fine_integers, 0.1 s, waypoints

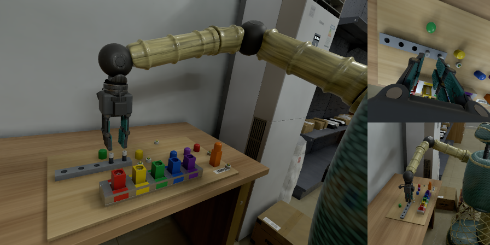R 667 243 107, -1 -1 -100, -11 -99 1, 30. Camera 162 448 355, 69 -65 -30, -65 -75 13
66737,24255,10722,31314,-1733,-85,2993

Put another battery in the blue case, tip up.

68157,25016,9169,31330,-1708,-24,2993
